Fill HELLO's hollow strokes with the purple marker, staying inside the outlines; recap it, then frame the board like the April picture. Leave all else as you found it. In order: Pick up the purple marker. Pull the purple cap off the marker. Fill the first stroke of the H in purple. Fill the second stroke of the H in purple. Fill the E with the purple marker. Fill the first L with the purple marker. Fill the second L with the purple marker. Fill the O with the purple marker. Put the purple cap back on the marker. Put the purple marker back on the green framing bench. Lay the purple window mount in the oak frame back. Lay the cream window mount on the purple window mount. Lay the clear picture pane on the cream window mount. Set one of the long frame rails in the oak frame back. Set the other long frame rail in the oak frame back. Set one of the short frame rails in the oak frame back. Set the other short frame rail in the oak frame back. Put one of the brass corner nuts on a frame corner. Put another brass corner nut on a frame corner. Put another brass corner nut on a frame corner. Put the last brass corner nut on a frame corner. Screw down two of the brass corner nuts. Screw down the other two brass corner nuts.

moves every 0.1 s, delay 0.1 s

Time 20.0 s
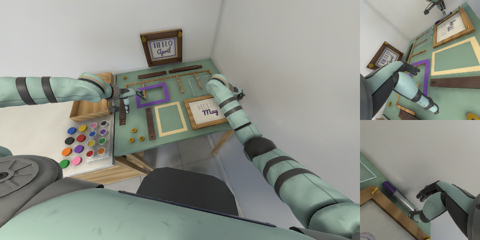C559 R568625356525597506594474523036t513515604i518563605m503564605e562598278 L444610337500600500441501419081t513510603i518411604m503410605e374537280 E510553

R501498498
R502498498 L502497498
hold
L501498498
R501499499
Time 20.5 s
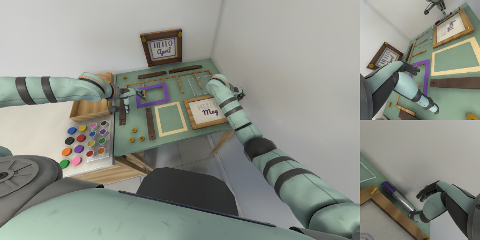C559 R568625356525597506594474523036t513515604i518563605m503564605e562599278 L444609337500600500441501419081t513510603i518411604m503410605e374537280 E510553

hold
R501499499t500501500i500498500m500498500
R506504499500501501500t500503500
R513511499500501503500t502521495i500486497m500493498
R516515499500501504500t500503500i500497500m500497500
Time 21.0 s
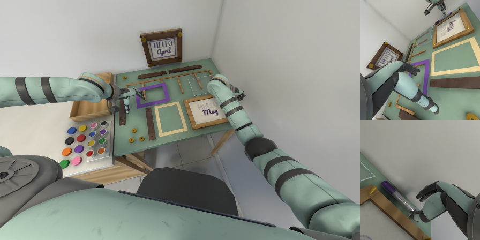C559 R572629356523597505595477522020t513526603i518556604m504560604e564599277 L444609337500600500441501419081t513510603i518411604m503410605e374537280 E510553

R516515499500501503500t501516496i500489497m500493498
R512513499500500502500t499492502i500505501m500501501
R507511499
R503510499
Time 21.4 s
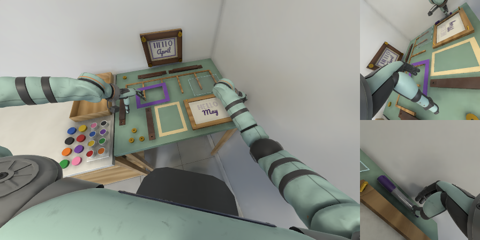C559 R575635356521598505595479522022t513524604i518557605m504559605e568599277 L444609337500600500441501419081t513510603i518411604m503410605e373537280 E510553

R501508499
R501505499
hold
hold
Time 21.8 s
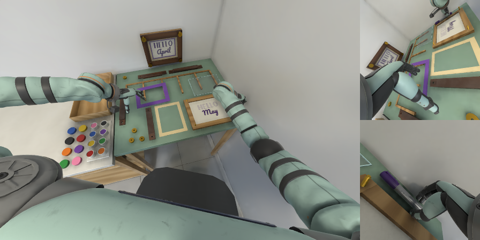C559 R576637356520598505595479522028t512520604i518560605m503560605e568599277 L444609337500600500441501419081t513510603i518411604m503410605e374537280 E510553

Rt500504500i500496500m500495500
hold
Rt500504500i500496500m500495500
Rt500504500i500496500m500495500
Ri500496500m500495500
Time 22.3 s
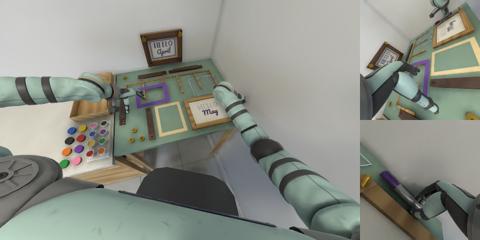C559 R576637356520598505595479522018t512524604i518555605m504554605e568599277 L444609337500600500441501419081t513510603i518411604m503410605e374537280 E510553

Rt500503500i500496500m500495500
Rt500498500i500496500m500500499
Ri500495500m500500499
Rt500504499i500498499m500497499
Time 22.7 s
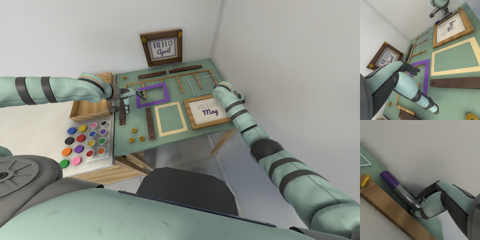C559 R576637356520598505595479522016t513524604i518551606m503552605e568599277 L444609337500600500441501419081t513510603i518411604m503410605e374537280 E510553

Rt501511498i500496498m500495499
Rt502516496i499494497m500494498
Rt501514496
Ri499492498m500494498
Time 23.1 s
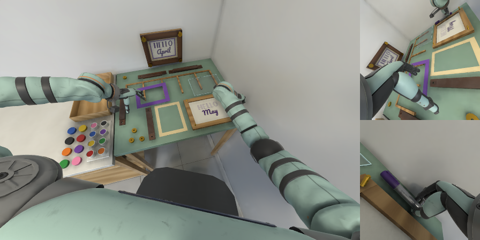C559 R576637356520598505595479522013t513526604i517551605m503551605e568599276 L444609337500600500441501419081t513510603i518411604m503410605e374537280 E510553

hold
hold
hold
hold
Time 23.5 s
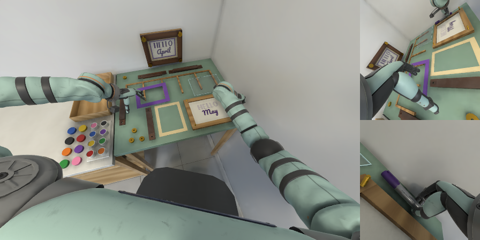C559 R576637356521598505595479522013t513526604i517551605m503551606e568599277 L444609337500600500441501419081t513510603i518411604m503410605e374537280 E510553

hold
Lt502499500i500499500
Lt523485502i501495498m500495499
Lt545460494i502481490m500484497
Lt547436477i504473482m500475492
Lt522424462i504477482m500469484
Lt492437464i503486487m500480487
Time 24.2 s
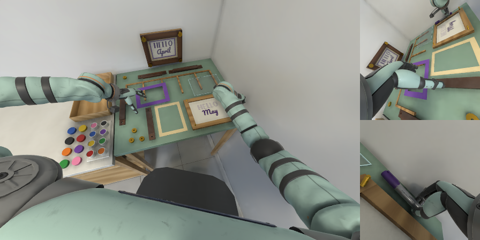C559 R576637356521598505595479522013t513526604i517551605m503551606e568599277 L444609337500600500441501419053t567451585i521387590m503384598e374537280 E510553

Lm500491493
Lt486486493m500497497
Lt494496499i499509505m500504503
Lt500501501i498529509m501522511
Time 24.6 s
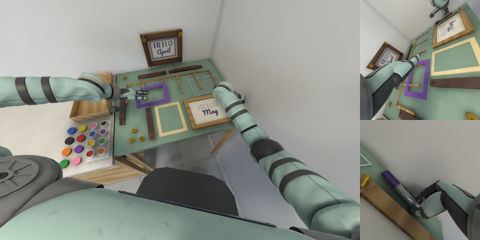C559 R576637356521598505595479522013t513526604i517551605m503551606e568599277 L444609337500600500441501419023t550415564i522385588m503376590e374537280 E510553

Lt501502502i497543504m501542509
Lt503504502i498535497m501545500
Lt504503502
Lt503503501i500507497
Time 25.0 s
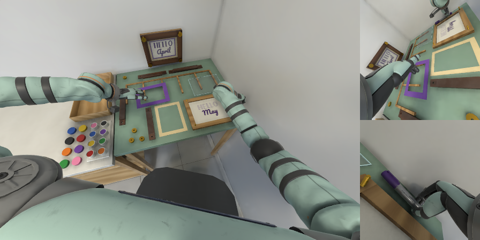C559 R576637356521598505595479522013t513526604i517551605m503551606e568599277 L444609337500600500441501419000t551418566i519427592m504421598e374537280 E510553

Li500504497m500505497
Rt500512496i500492497m501493497
Lt512511502
Lt512524511
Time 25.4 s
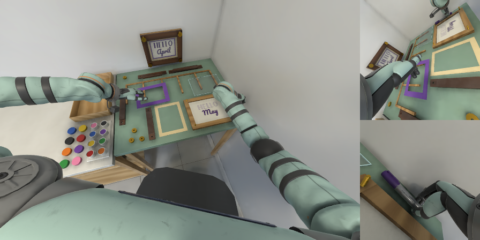C559 R576637356521598505595479522013t513526604i517551605m503551606e568599277 L444609337500600500441501419000t554420567i519432588m504429594e374537280 E510553

Lt516533514
Lt519549511
Lt514551506
Lt503548504
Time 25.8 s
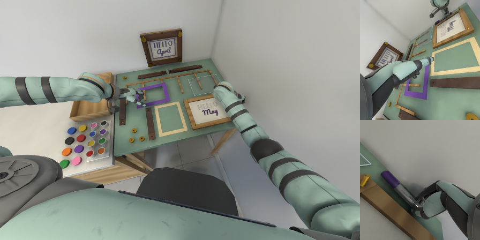C559 R576637356521598505595479522013t512526604i517551605m504551605e568599277 L444609337500600500441501419017t576461581i519433588m504429594e374537280 E510553

Lt488540507
Lt481526509
Lt478515510
Lt476508510
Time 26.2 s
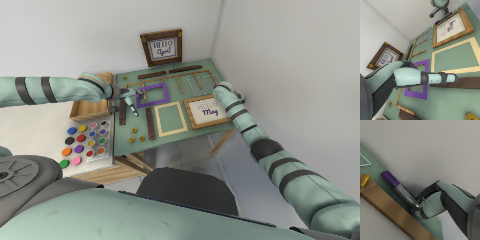C559 R576637356521598505595479522013t512526604i517551605m504551605e568599277 L444609337500600500441501419063t565507590i519433588m504429594e374537280 E510553

Lt475504509
Lt473502507
Lt472499505
R501493499 L502499499499500499500t475498503
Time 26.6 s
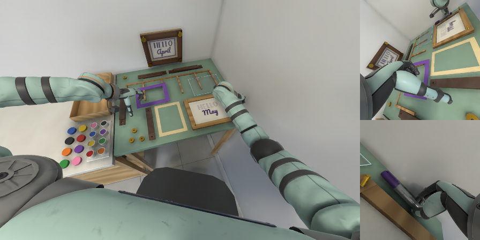C559 R576637356521598505595479522013t512526604i517551605m504551605e568599277 L444609337500600500441501419069t533512602i519433588m504429594e374537280 E510553

R499478498 L506500500497498496500t484499501
R494466498501498499500e499498502 L508500500496497494500
R485465498502494495500e498499501 L509501500495497493500
R478469497502490492500 L510501500495496492500
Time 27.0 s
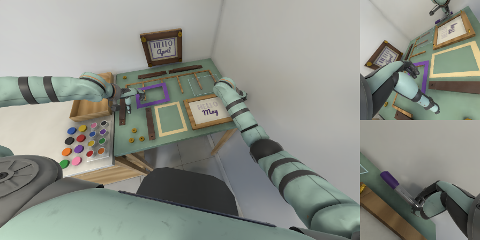C559 R574627356522597507594477524013t512526604i517551605m504551605e567599276 L447610337507600496444500417067t513511603i519433588m504429594e374538281 E510553

R473476497502487490500 L509501500495496492500
R471482498502486489500 L509501500496496493500
R472484497503486489500 L509501500496496493500
R473484497503485490500 L510501500495497492500
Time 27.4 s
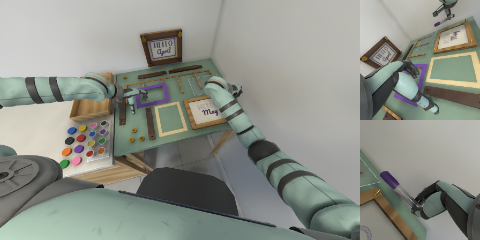C559 R560617355536592517581460543013t512526604i517551605m504551605e566601275 L452611337520597488449500414067t513511603i519433588m504429594e375540283 E510553

R472484497503485490500e503496503 L510502500495497492500
R472484497503486490500e503494505 L509502500496496493500
R472484497502486490500 L509501500496496493500
R472484497502486489500 L509501500495496493500
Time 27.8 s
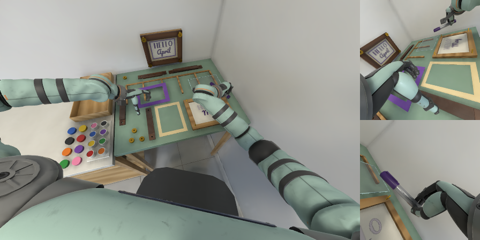C559 R548610355545584530562447557013t512526604i517551605m504551605e566599277 L456613338532593483454499411068t513511603i519433588m504429594e376543285 E510553

R472484497503486489500 L509502500495496492500
R473484497503485490500 L509502500496497492500
R473484497503485490500 L509501500496497493500
R473483497503486490500e503486512 L510501499495496493500
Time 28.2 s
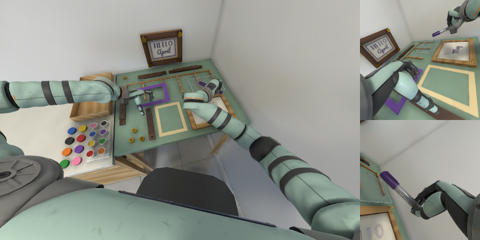C559 R537604355550576542541437565013t512526604i517550605m504551605e567596279 L459614338542588478458498409068t513511603i519433588m504429594e377546286 E510553

R473483497503486490500 L510502499495496493500
R473484498503485490500 L509502500495496492500
R473484498502485490500 L509502500495496492500
R474484497502486490500 L510502500496496493500
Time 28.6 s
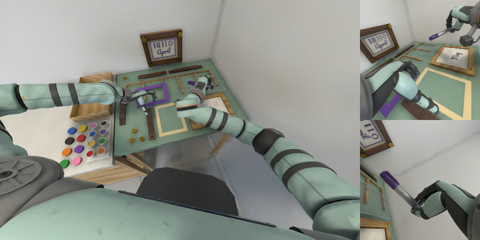C559 R523596354550564558512429569013t512526604i517550605m504551605e568590284 L464615338555579474464495407068t513511603i519433588m504429594e378549288 E510553

R475485497503486490500e501480514 L510502499496497493500
R477486497503485490500e503477514 L510502499495497493500
R479489497503485490500i500494498m500493497e504477513 L509501500495496492500
R481491497503485490500 L509501500496496492500
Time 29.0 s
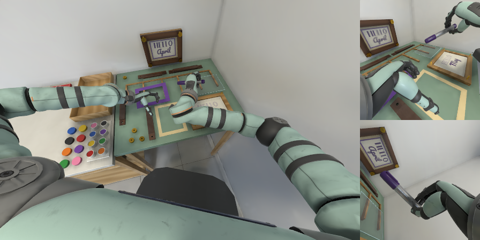C559 R513591354546555570489426566013t512526604i517550605m504551605e569581290 L468616339563572472467492406068t513511603i519433588m504429594e379553289 E510553

R484493497503486489500 L510502499496496493500
R485494498502486489500 L510502499495496493500
R486495498502485490500 L510502499495496493500
R487496497503485490500 L510502499496496493500
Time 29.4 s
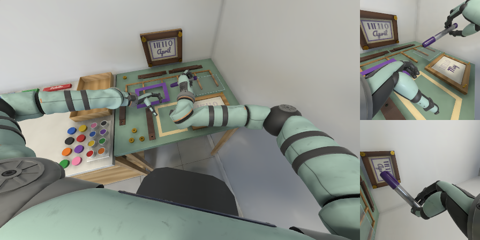C559 R505588354538545581462428558013t512526604i518551605m503551605e571571294 L472617339573562471472488405068t513511603i519433588m504429594e380558289 E510553

R488497498503486490500e504473508 L510502499496497492500
R489497498502486490500e503471508 L509502499495497492500
R489497498502485490500 L509502499495496493500
R489498498503485489500 L510502500495496493500
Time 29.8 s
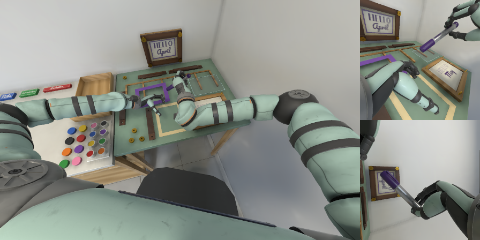C559 R498587354523535591437434542013t512526604i518551605m503551605e573560297 L477619339582550471476484404068t513511603i519433588m504429594e381565288 E510553

R491498498503486489500 L510502500496496492500
R491498498502486490500 L510502499496496492500
R490498498502485490500e496472504 L510502499495496493500
R491498498503485490500 L510502499495496493500
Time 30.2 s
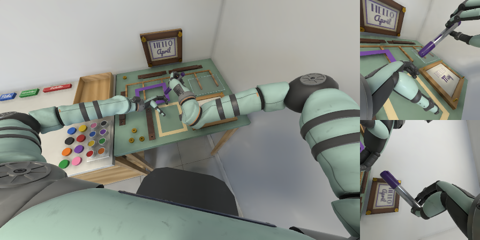C559 R494587353510529595422443526013t512526604i518551605m503551605e572549299 L480620339588539472479480404068t513511603i519433588m504429594e383574286 E510553

R491499499503485489500 L510502499496496493500
R491499499502486489500 L509503499496496493500
R491498498502486490500 L510502499495496492500
R491498498502486490500e492478500 L510502499495497492500
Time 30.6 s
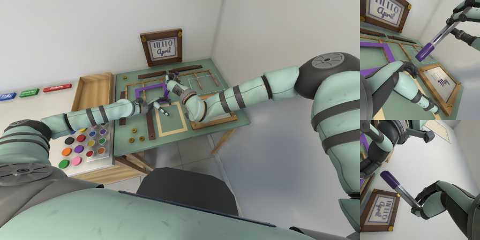C559 R489587353493524597410457505013t512526604i518551605m503551605e571539299 L484621340593527475482475405068t513511603i519433588m504429594e386582283 E510553

R492498499502487491500m500492496e491480500 L509502499496497494500
R494498499502490492500 L507501499497497495500
R496499499501493495500 L505500499498498497500
R498498499500496497500 L503499499499499498500
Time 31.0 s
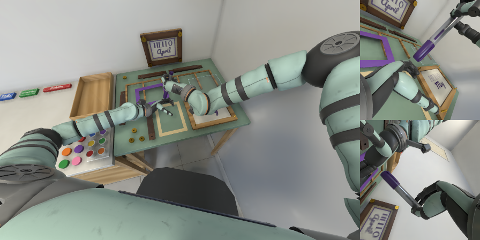C559 R485587353480523595406469488013t512526604i518551605m503550605e568532299 L488622340596517478483471406068t513511603i519433588m504429594e389588281 E510553

hold
hold
hold
hold
hold
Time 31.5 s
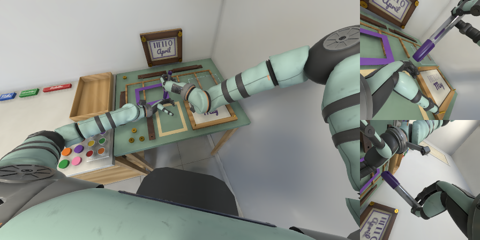C559 R484587353478524595406471485013t512526604i518551605m503550605e568531299 L488622340596515478483471406068t513511603i519433588m504429594e389589281 E510553

R501506494501499498500
R500514490501499496500
R498517491501499497500e493510502
R497517492
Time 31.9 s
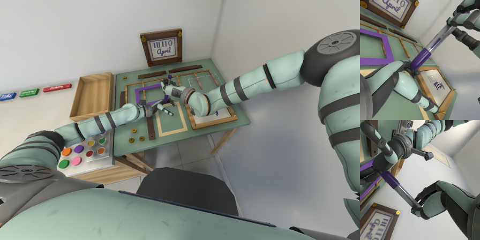C559 R484594350477523595405474484013t512526604i518551605m503550605e566534300 L488622340596516478483471406068t513511603i519433588m504429594e389589281 E510553

R496516493
R496515494
R496512494
R496508496
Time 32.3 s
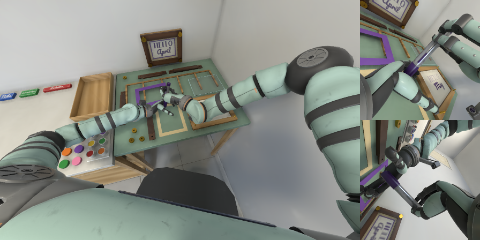C559 R482600348478524595405474484013t512526604i518551605m503550605e565541300 L488622340596516478483471406068t513511603i519433588m504429594e389589281 E510553

R498504497
hold
hold
hold
Li500513506m499514506
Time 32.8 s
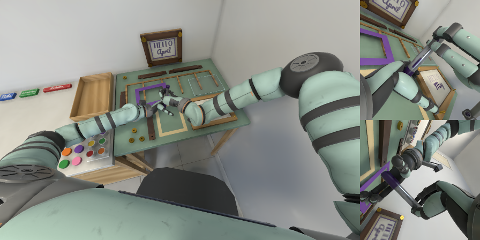C559 R481601348478524595405474484013t512526604i518551605m503550605e564542300 L488622340596516478483471406067t513511603i519433588m504429594e389589281 E510553

hold
Li499520489m500522491
Li498521487m501523486
Li498518485m501521483
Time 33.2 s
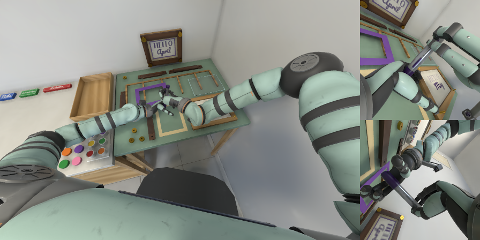C559 R481601348478524595405474484013t512526604i518551605m503550605e564542300 L488622340596516478483471406045t513511603i518454583m504453589e389589281 E510553

Li498512483m501515481
Li499510482m500512480
Li499505484m500508480
Li500500487m500502484
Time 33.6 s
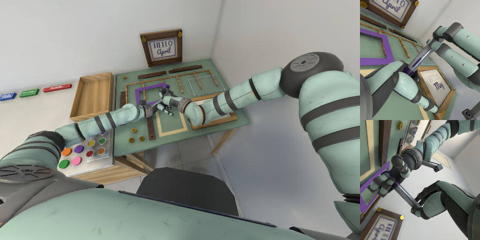C559 R481601348478524595405474484012t512526604i518551605m503550605e564542300 L488622340596516478483471406029t513511603i517469563m505470566e389589281 E510553

Li501497491m500497489
Li501496494m500495493
Li501495494
Rt500517494i499490496m501491495 Lt516489503i501499501m500499501
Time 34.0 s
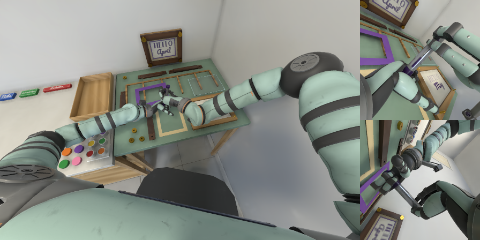C559 R481601348478524595405474484012t513526604i518551605m503550605e564542300 L488622340596516478483471406032t513511603i517465554m505467554e389589281 E510553

R500499499t503534483i499478490m502485492 Lt541464497i501499499m500499499
R499498499t508547465i498467479m502479487 Lt548438481i501499497m500499497
Rt509549461i499466477m500478486 Lt527423464i501499495m500498495
Rt509549460 Lt503439466i501498494m500497493
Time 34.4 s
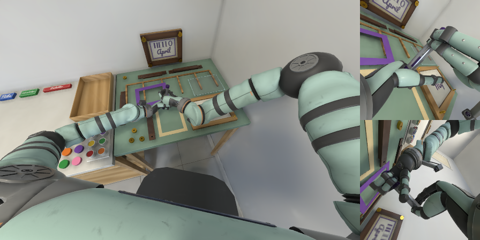C559 R481601348478524595405474484009t512528604i517549605m505549604e564542300 L488622340596515478484471406000t564455589i518465554m505466554e389589281 E510553

R500499499t509548461m500478486 Lt489464478i501498494m500497493
Rt509533470i498476482m501487494e496497500 Li500497494m500497492
R500498499t510533470i498477483m501486494 Lt488486493i500497495
Rt501493506i500507505m500503505 Lm499496494
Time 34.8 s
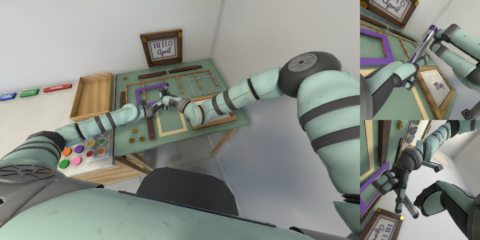C559 R480601348477524595405474484000t512544598i517538600m503541601e562542301 L488622340596515478483471406000t565432573i519464551m506468549e389590281 E510553

Rt501492507i500506505m500501504
Rt501494505i500503503
Rt501497502i500496500 Li500497496m499496495
Rt501494502i500498500m500504500 Li500498496
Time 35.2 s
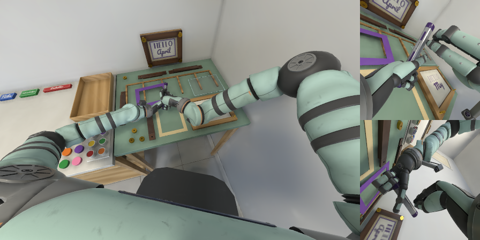C559 R480602348478524595405474484000t512541603i518545606m503542605e562542301 L488622340596516478483471406000t563431573i520464550m506469550e389590281 E510553

Rt501485503i500508501m500512501
Rt501476502i501517500m500516500
Rt501479500i499518499m500518500
Ri499512499
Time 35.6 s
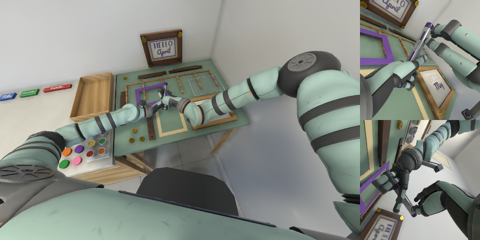C559 R480602348478524595405474484024t513521605i519558606m503557605e562542301 L488622340596516478483471406000t563430572i520465550m506470550e389590281 E510553

hold
Rt500497500
hold
hold
hold
